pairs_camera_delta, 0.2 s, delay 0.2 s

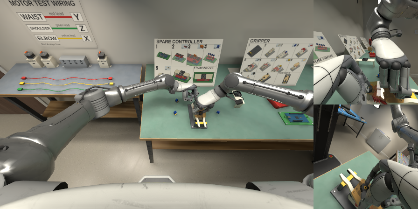R 241 47 717, -2 58 81, -97 18 -15, 9, tips 17 32 122, 18 68 123, 7 47 77, -11 44 68. L 224 -20 745, 51 76 40, -82 57 -2, 0, tips 23 -48 87, 18 -54 135, 7 -47 80, -11 -43 71. Base. Head 0 55. Camera 1530, 0 -57 -82

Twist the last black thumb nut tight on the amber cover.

R: position x=+2 y=+1 z=+1 rotation rx=+0.6 ry=+23.3 rz=+34.1 grip=-9 thumb thumb_x=+0 thumb_y=+7 thumb_z=-2 index index_x=+1 index_y=-7 index_z=-3 middle middle_x=+0 middle_y=+0 middle_z=-5 ring ring_x=+0 ring_y=+1 ring_z=-5 | L: position x=+0 y=+3 z=+7 rotation rx=+0.0 ry=-0.5 rz=+0.2 thumb thumb_x=+0 thumb_y=+1 thumb_z=+0 index index_x=-3 index_y=-13 index_z=+2 middle middle_x=+0 middle_y=+0 middle_z=+0 ring ring_x=+0 ring_y=+0 ring_z=+0 | base forward=+0 left=+0 turn_left=+0.0 | head pan=+0.1 tilt=+0.0
